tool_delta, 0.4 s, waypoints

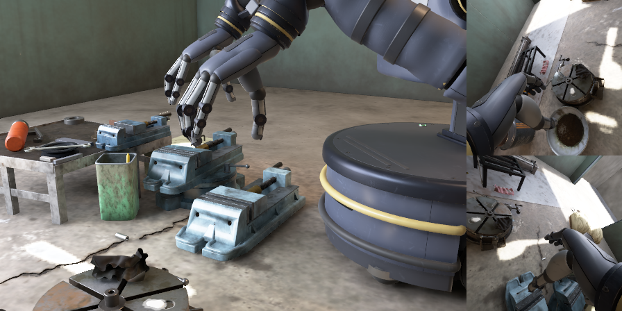R -62 159 931, 0 100 0, -98 0 -21, 96, tips 15 -12 123, 21 106 124, 4 106 125, -13 107 122, -28 104 102. L -10 154 623, 1 100 0, 98 -1 18, 70, tips 15 -4 124, 21 -89 126, 4 -90 125, -12 -90 122, -28 -92 108. Camera 553, 0 29 96, 100 0 0

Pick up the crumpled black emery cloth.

R500500500 L551440552501500496501t500500500i500499500m500500500r500500500l500500500
